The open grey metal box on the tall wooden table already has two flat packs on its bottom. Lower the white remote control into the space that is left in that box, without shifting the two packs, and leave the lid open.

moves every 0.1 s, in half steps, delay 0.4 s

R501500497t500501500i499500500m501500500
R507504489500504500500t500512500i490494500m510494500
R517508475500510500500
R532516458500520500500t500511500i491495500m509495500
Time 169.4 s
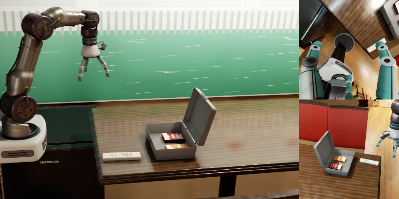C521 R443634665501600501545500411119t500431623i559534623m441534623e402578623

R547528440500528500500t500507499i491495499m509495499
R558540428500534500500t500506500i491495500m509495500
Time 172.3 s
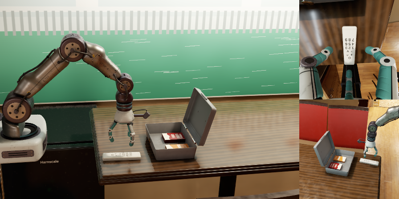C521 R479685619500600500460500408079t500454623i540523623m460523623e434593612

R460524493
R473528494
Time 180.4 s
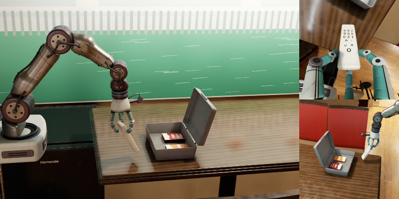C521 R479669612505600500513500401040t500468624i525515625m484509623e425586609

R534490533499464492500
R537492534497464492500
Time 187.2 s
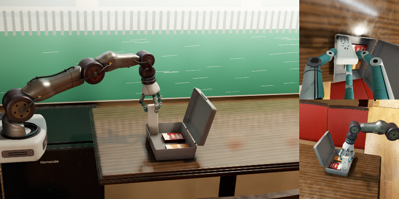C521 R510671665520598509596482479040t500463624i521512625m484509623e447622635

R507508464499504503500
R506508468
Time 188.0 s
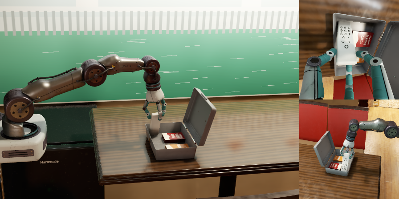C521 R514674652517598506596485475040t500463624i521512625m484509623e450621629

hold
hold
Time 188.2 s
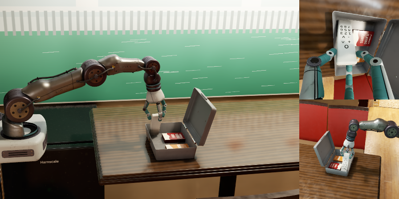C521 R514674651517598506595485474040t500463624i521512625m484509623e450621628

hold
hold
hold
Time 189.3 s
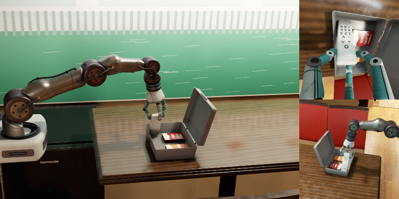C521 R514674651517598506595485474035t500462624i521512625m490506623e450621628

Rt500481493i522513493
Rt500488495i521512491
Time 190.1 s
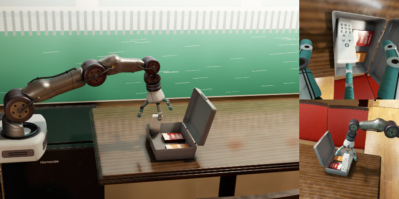C521 R514674651517598506595485474104t500415613i569540617m490506623e450621628

R497504492t500500499i504503496
R498508488i503502498
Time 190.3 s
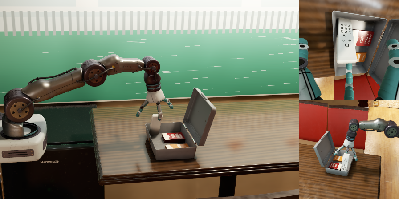C521 R514674651517598506595485474111t500410610i574542613m490506623e450621628

R499512485
R501518483500500500500
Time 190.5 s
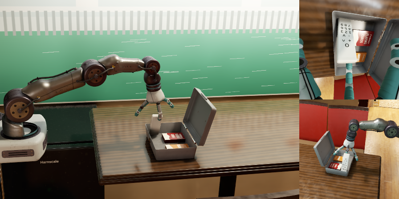C521 R514674651517598506595485474117t500406606i577545611m490506623e450621628

R500522481
R499522479
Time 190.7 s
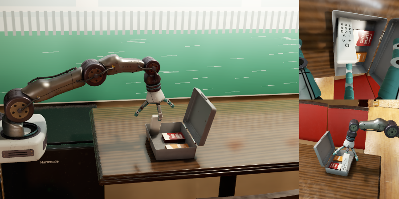C521 R514675650517598506595485474118t500406606i580546608m490506623e450620628

R501522478500500500500
R502522480
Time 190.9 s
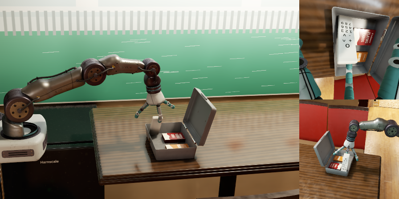C521 R514677649517598506595485474119t500407606i581547608m490506623e450620627

R500522481500500500500
R501524483
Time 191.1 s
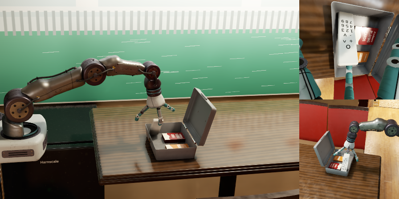C521 R514679648517598505595485474119t500407606i581547608m490506623e450620627

R501524483
R501522485
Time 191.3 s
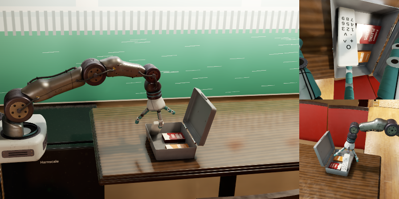C521 R515682646517598505595485474119t500407606i581547608m490506623e450620626

R500518487
R499514490
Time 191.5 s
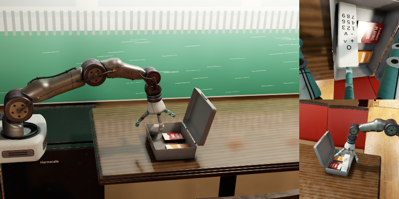C521 R515684644517598505595485474119t500407606i581547608m490506623e451620625

hold
R499500496500500500500
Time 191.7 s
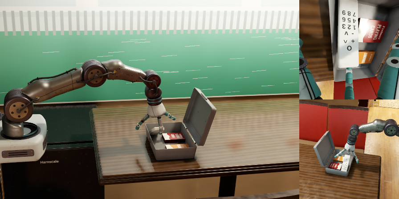C521 R515687643517598505595485474119t500407606i581547608m490506623e451620625

hold
hold
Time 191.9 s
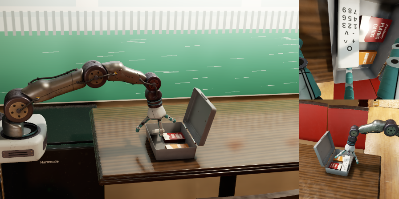C521 R515689642517598505595485474119t500407606i581547608m490506623e451621624

hold
R496506495
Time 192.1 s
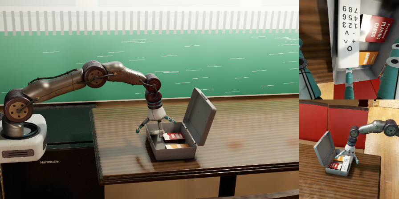C521 R515690642517598505595485474119t500407606i581547608m490506623e451621624

R497514492
R499520492
R499524492
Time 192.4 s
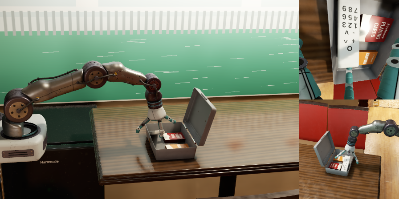C521 R516690642517598505595485474119t500407606i581547608m490506623e452621624

R499526492m501499501
R499524492
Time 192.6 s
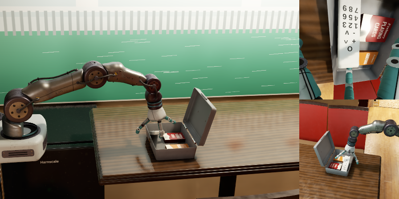C521 R515691641517598505595485474119t500407606i581547608m490506623e452621624

R498524494m502499500
R498522494m503498499
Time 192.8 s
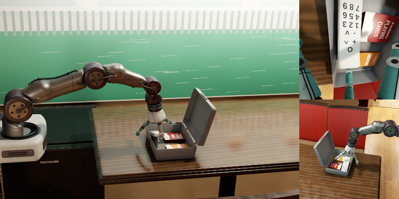C521 R516693641517598505595485474119t500407606i581547608m490506623e452622624

R499518496m503498498
R499512496m503498497
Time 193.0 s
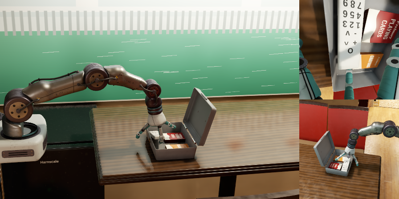C521 R516696640517598504595485474119t500407606i581547608m490506624e453624623

R498506494
R499500492m500500497
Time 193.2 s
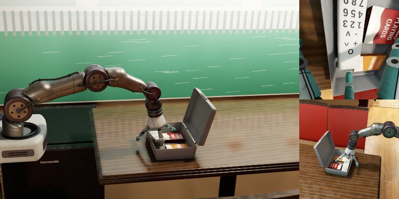C521 R516699640517598504595485474119t500407606i581547608m490506624e453625623

R499498490m498501499
R498498488m496503501
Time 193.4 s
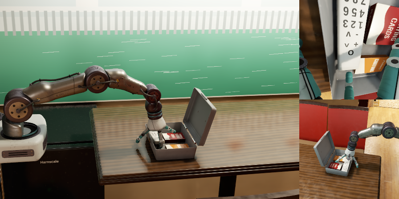C521 R516700640517598504595485474118t500407606i581547608m491505623e453626623

R500498487m495503504
R501498489500500500500m496502504
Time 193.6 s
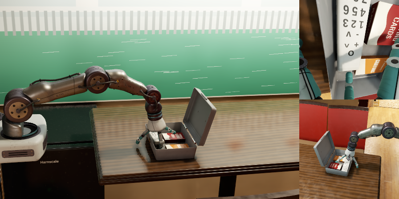C521 R516701639517598504595484474117t500407606i581547608m493504622e453626623

R499498490m499501503
R499498490i500500499m502499500
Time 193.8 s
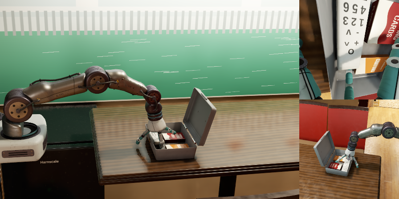C521 R516701638517598504595484474118t500407606i581547608m491505621e453626623

R499498492m503498499
hold
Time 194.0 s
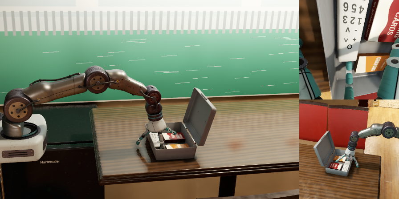C521 R516701638517598504595484474119t500407606i581547608m488507623e453626622

Ri503502496m502499499
hold
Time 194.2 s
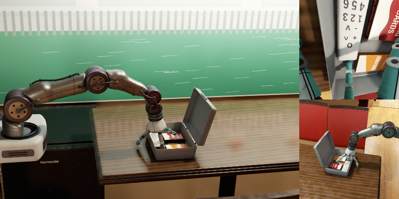C521 R516701637517598504595484474119t500407606i581547608m487507625e454626622

hold
R498492494
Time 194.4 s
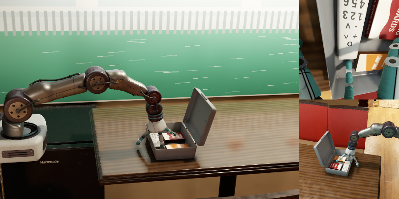C521 R516701636517598504595484474118t500407606i579546610m489506624e454626622

R497486492
R497482492
R500478494
R501474496
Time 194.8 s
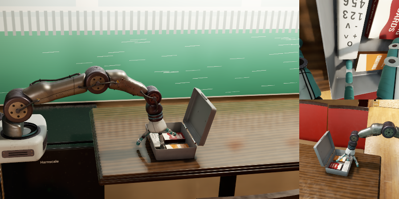C521 R516701636517598504595484474117t500407606i579546609m490506624e454626621

R499468496
R497462497
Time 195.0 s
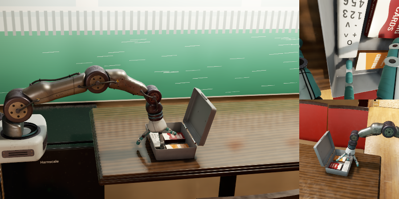C521 R516700636517598504595484474118t500407606i580546609m490506624e453625621

R497458499
R497454499
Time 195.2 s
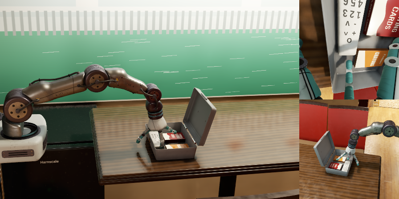C521 R517697636517598504595484474118t500407606i580546609m490506624e453624621

R498448501
R498450501
